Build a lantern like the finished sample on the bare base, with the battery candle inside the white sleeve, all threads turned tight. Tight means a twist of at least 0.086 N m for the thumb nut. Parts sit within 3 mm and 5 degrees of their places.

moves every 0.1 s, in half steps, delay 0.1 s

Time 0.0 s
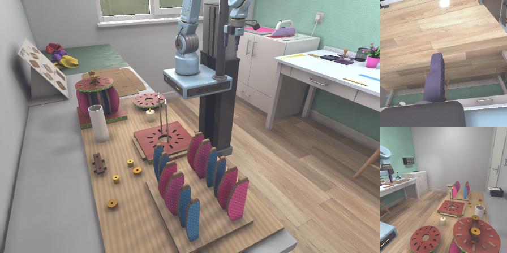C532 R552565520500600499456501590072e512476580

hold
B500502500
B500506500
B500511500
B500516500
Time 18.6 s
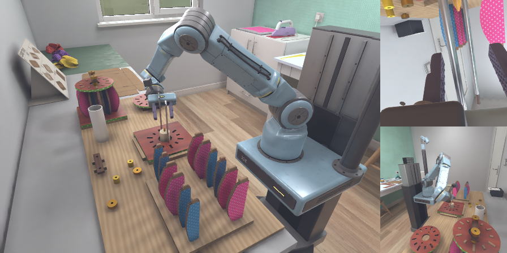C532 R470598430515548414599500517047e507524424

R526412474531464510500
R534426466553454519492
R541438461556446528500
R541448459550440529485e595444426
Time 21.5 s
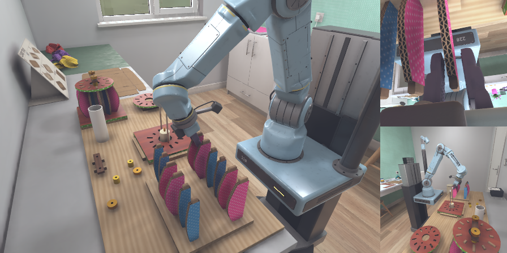C532 R504604390535592517456500590017e547503388

R498498504
R500498502500500500500
R500500500
R500498500
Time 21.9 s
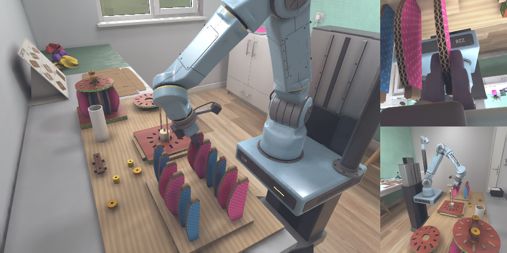C532 R504604390534592517456500590008e547503388

R500488500
R500474500
R502456504500502500500
R505448514500508500500
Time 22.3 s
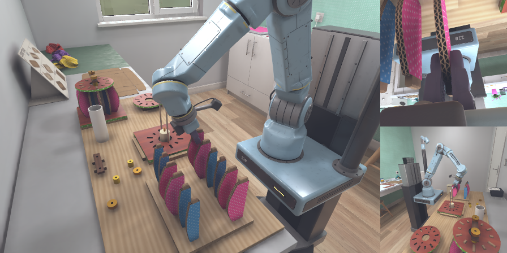C532 R504598391534592517456499590008e550500391

R515462545500526500500
R523484578500544500500
R521496604500558498500
R513500617500566498500
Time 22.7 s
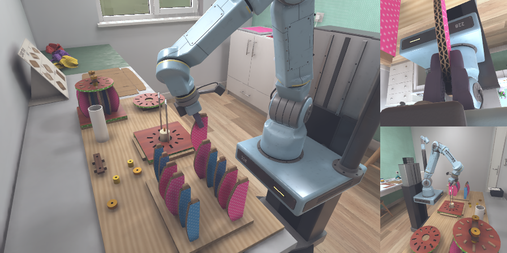C532 R508593406538592506485500599008e553496401

R492502620500568500500
R473500614500568500500e452514523
R445500607500568500500e425528513
R420500593502568500500
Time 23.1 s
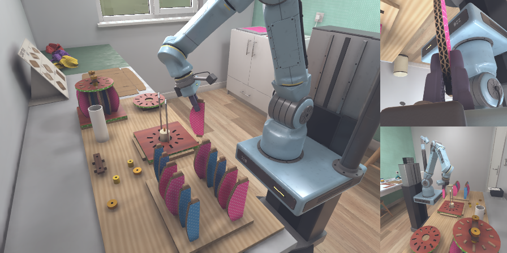C532 R502593432536592485538500593008e543499407

R401500572502566500500
R388502555500566500500
R381504539500566500500
R390508525500558500500
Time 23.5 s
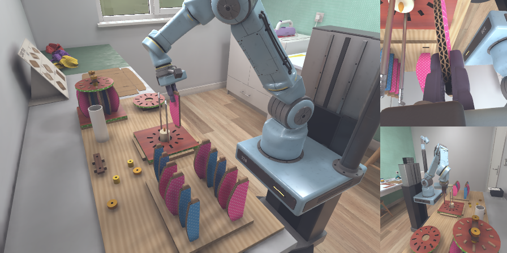C532 R479593445524592470578499562008e522511412

R421516511500540502500
R456522503500524502500
R482516499
hold
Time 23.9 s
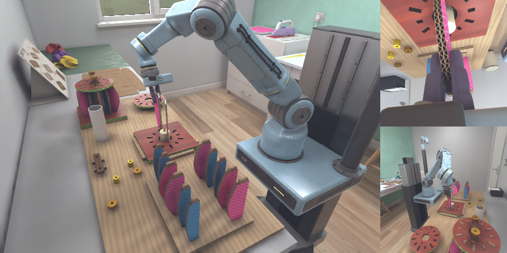C532 R467596447517592466590500544008e513518413

hold
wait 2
R498502498
R498506500
R500512500
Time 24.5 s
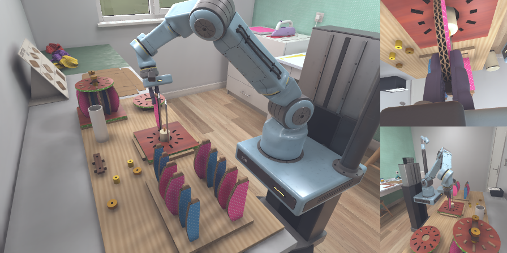C532 R467597447517592466589500545008e513518413

R500514500
R500512500
R500512500502502500500
R500512500
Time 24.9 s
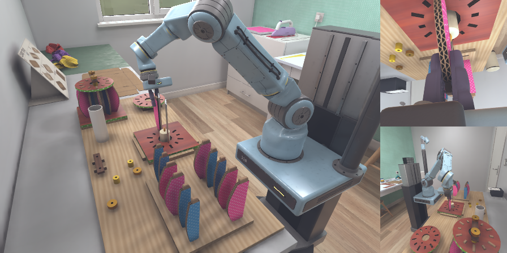C532 R467600447517592466589500545008e512520413

R500510500500500500500e494508494
hold
hold
hold
